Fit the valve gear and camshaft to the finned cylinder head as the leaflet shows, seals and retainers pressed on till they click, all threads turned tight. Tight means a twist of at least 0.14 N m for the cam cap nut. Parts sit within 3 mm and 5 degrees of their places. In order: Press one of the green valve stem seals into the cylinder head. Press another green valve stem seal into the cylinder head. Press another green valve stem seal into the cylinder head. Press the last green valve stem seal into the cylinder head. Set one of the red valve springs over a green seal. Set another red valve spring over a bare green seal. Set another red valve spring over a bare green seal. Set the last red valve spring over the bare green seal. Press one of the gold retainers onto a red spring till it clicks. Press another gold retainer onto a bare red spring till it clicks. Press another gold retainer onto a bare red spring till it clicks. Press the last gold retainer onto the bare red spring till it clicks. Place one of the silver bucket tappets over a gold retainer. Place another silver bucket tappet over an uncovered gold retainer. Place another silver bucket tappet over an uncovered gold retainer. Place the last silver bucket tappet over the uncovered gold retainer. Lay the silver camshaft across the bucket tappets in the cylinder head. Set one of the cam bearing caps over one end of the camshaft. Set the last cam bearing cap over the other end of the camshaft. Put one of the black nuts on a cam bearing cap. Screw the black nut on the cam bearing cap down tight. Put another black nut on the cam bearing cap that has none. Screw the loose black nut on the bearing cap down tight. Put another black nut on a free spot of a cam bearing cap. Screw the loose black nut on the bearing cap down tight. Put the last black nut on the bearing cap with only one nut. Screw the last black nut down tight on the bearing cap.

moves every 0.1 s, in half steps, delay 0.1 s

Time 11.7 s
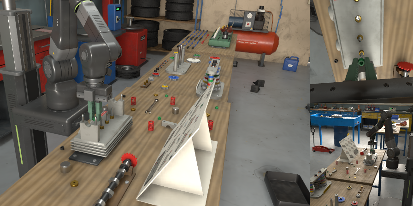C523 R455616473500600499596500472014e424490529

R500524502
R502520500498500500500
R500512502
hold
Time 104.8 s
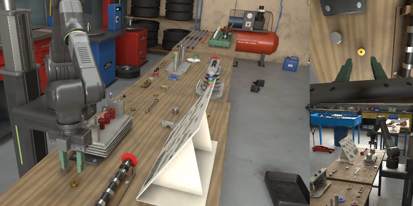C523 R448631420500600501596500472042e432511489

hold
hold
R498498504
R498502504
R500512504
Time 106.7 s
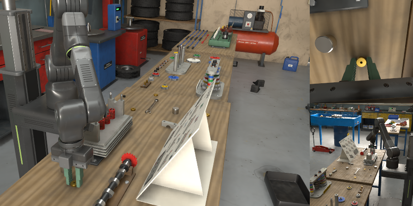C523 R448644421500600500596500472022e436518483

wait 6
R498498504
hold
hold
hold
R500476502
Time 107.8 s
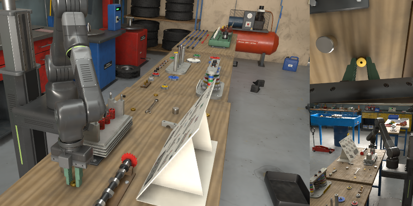C523 R448644421500600500596500472022e436518483

R500452504
R501428518
R503414536
R506408560
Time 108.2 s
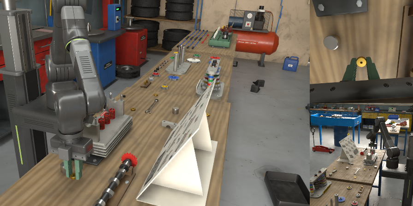C523 R448636422500600500596500472022e434513488

R508414576
R508420584
R510420584
R510420586
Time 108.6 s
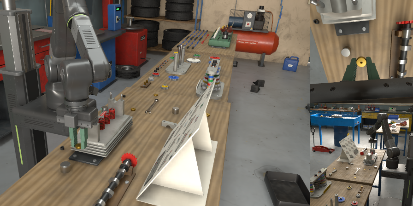C523 R450615439500600500596500472022e427497510

R511422588
R511426590
R511440592
R511486592
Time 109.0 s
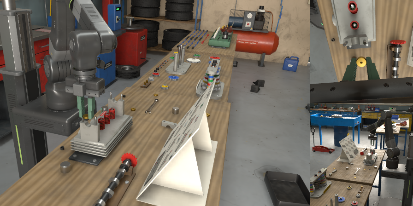C523 R453601455500600500596500472022e422491525

R510534584
R508564558
R503570532
R500564512
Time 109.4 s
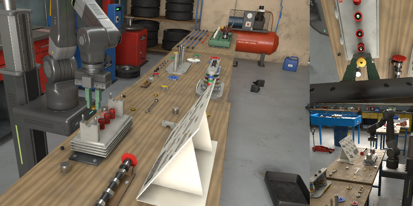C523 R455607472500600500596500472022e421489533

R500548504
R500526502
hold
hold
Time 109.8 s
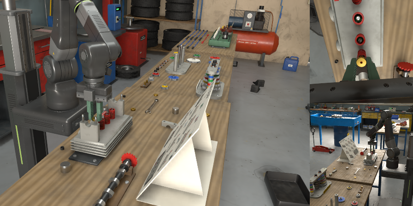C523 R455616473500600500596500472022e424490529

hold
R500504500
R500510500
R500514500
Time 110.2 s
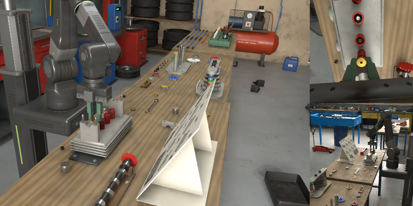C523 R455616473500600500596500472022e424490529

R500512500
hold
hold
hold
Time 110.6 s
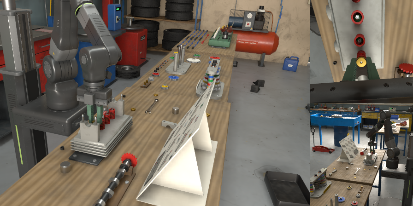C523 R455618473500600500596500472022e426491527

R498508502
R498516502
R500520502
R500522502
R500524502
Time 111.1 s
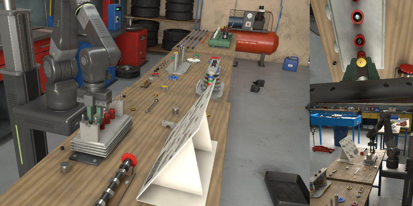C523 R455620473500600500596500472022e427492526

R500518502
R500508502
R500498502
R498496502
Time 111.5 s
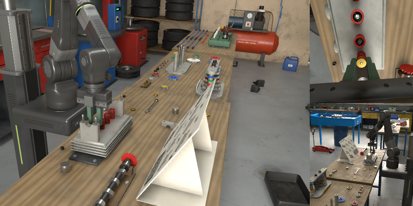C523 R455620473500600500596500472022e427492526

hold
hold
R500506502
R500516502
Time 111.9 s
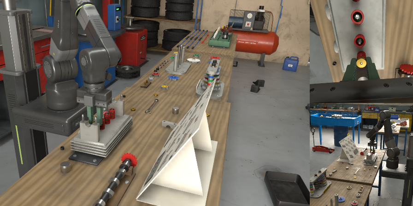C523 R455620473500600500596500472021e426491526

R500524502
R500530502
R500532502
R500530502
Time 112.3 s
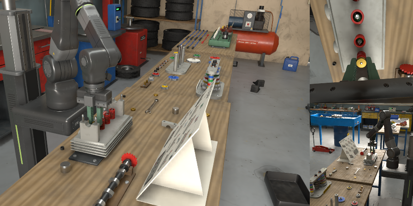C523 R455620473500600500596500472021e427492526

R500518502
R500508502
R500504502
hold
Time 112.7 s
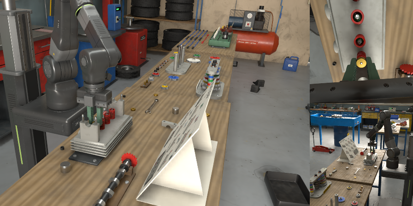C523 R455620473500600500596500472021e427492526

hold
R500500502
hold
hold
hold
R500500500500500500510
R500500500500500500508
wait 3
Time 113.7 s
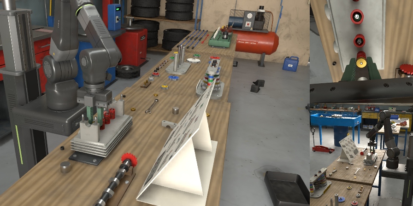C523 R455620473500600500596500472031e427492526

R498494502
R498486504
R498480502
R500478502
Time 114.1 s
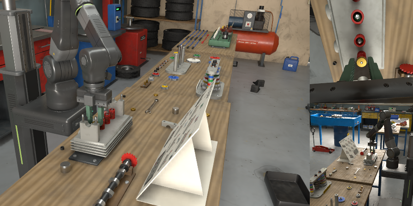C523 R455619473500600500596500472029e426491527

R500484502
hold
hold
R500500500500500500481
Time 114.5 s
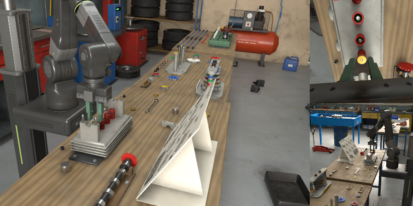C523 R455616473500600500596500472029e424490529

hold
hold
hold
hold
hold
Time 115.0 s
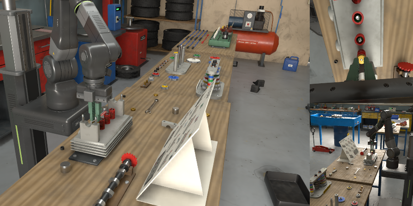C523 R455616473500600500596500472010e424490529

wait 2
R498510502
R498520502
R500524502
R500522502
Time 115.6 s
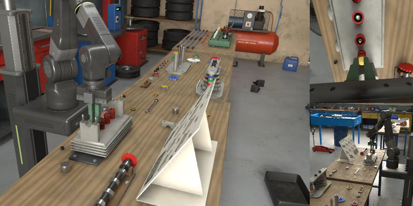C523 R455618473500600500596500472010e425491528

R500524502
R500520502
R500506502
R500492502
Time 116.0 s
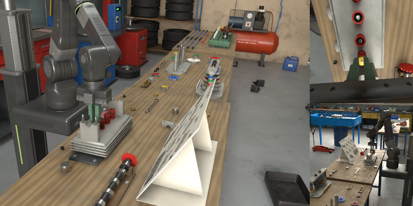C523 R455618473500600500596500472010e425491528

R500488502
hold
hold
hold
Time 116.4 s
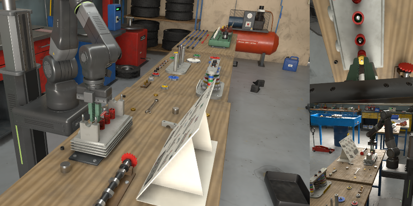C523 R455617473500600500596500472010e425491528

R500480502
R502460506500500500532
R511450534
R520450565
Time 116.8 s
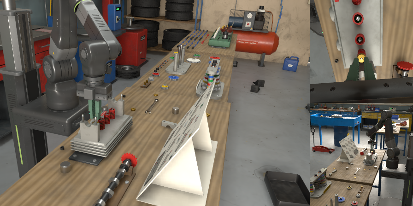C523 R455613473500600500596500472010e422489531

R527458589
R529468601
R531474605500500500500
R533476605
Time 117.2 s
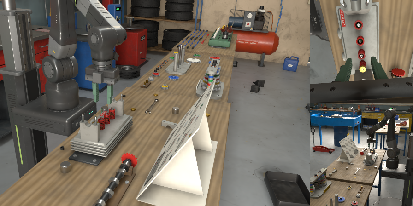C523 R461603493500600500596500472042e411486547

R533484605
R533494607
R533508607
R533518605
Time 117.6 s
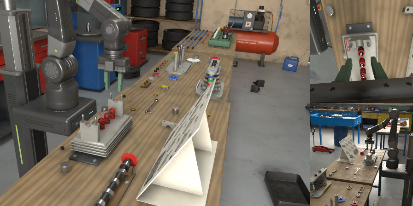C523 R467600512500600499596500472042e406485552

R533532601
R533544599
R531556595
R529562591
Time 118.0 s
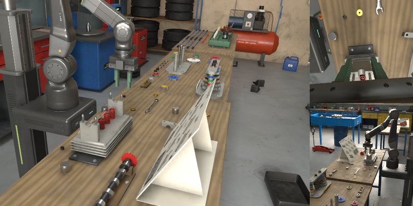C523 R474606534499600499596500472042e409485553

R527566587
R526566583
R524566571
R518564556
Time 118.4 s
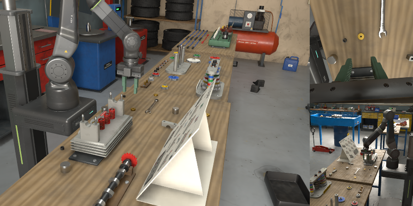C523 R480620552499600499596500472042e424488558

R509556532
R502544510
R500526500
hold
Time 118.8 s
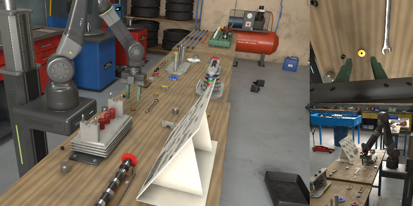C523 R483632560500600500596500472042e438492564

hold
hold
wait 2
R498500496
hold
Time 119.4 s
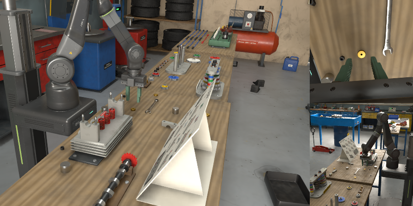C523 R483633560500600500596500472042e439493564

hold
hold
R500514500
R500528502
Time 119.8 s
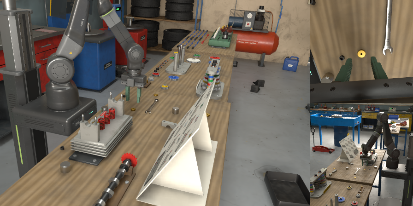C523 R483633559500600500596500472042e439493564

R500538502
R500540502
R500536500
R498528500
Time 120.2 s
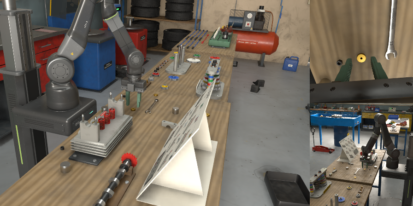C523 R483640560500600500596500472042e447496566

R498516500
hold
hold
R498498498500500500460
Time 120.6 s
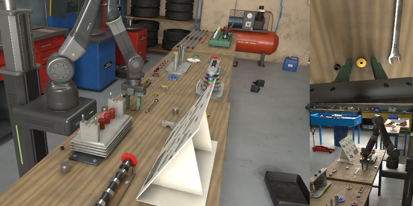C523 R483644560500600500596500472042e452499568

R498498498500500500460
R498498498500500498460
R498500500500500498460
R498500500500500500500
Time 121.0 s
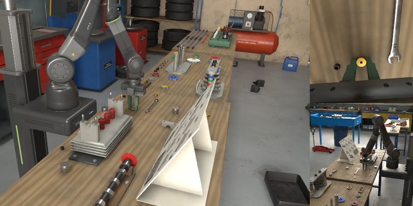C523 R483644560500600500596500472022e452499568

hold
hold
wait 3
R500480500
R500458496
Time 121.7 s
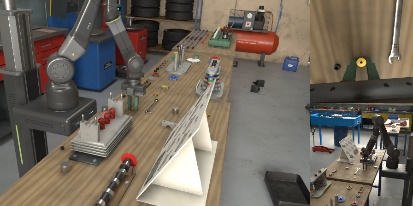C523 R483644560500600500596500472022e452499568

R494434484
R487420468
R482418448
R478422431
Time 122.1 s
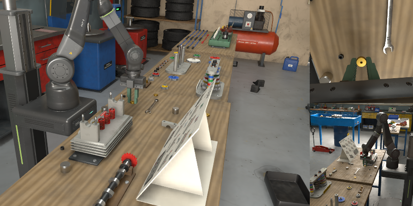C523 R482632557500600500596500472022e438492562

R476426423
R474428423
R474428421
R474430419
